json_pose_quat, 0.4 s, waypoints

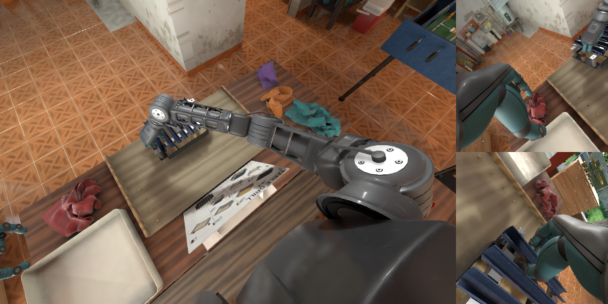R 650 -93 993, 29 -14 -95, 14 98 -11, 21, tips 15 31 123, 23 66 126, 7 68 125, -10 43 56. L 501 287 1255, 0 0 -100, -93 37 0, 40, tips 15 -9 124, 15 -84 125, 7 -43 74, -10 -40 66. Base. Head -50 68. Camera 197 -43 1660, 24 -29 -93, -77 -64 0
{"right": {"position": [0.650, -0.093, 0.993], "rotation": [0.150, 0.063, 0.985, -0.063], "gripper": 0.021, "thumb": [0.015, 0.031, 0.123], "index": [0.023, 0.066, 0.126], "middle": [0.007, 0.068, 0.125], "ring": [-0.010, 0.043, 0.056]}, "left": {"position": [0.501, 0.287, 1.255], "rotation": [0.002, -0.562, 0.827, -0.001], "gripper": 0.040, "thumb": [0.015, -0.009, 0.124], "index": [0.015, -0.084, 0.125], "middle": [0.007, -0.043, 0.074], "ring": [-0.010, -0.040, 0.066]}, "base": [0.000, 0.000, 0.000], "head": [-0.874, 1.187]}

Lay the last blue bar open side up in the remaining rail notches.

{"right": {"position": [0.652, -0.092, 0.993], "gripper": 0.040, "thumb": [0.015, 0.016, 0.124], "index": [0.023, 0.072, 0.126], "middle": [0.006, 0.071, 0.125], "ring": [-0.010, 0.041, 0.063]}, "left": {"position": [0.501, 0.286, 1.256], "rotation": [0.000, -0.562, 0.827, -0.004], "gripper": 0.039, "index": [0.014, -0.084, 0.125], "middle": [0.006, -0.044, 0.074], "ring": [-0.010, -0.041, 0.065]}}
